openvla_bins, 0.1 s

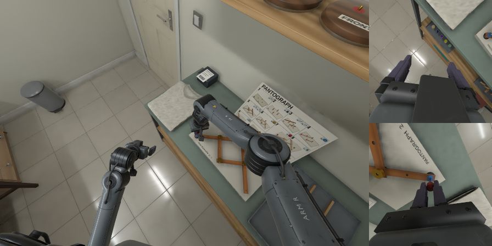R 79 53 832, 0 43 90, -98 19 -9, 19. L -207 122 721, 9 -4 100, 98 21 -8, 94. Base. Camera 861, 0 -43 -90

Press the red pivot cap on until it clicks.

128 130 133 128 128 128 1 128 128 128 128 128 128 255 128 128 128
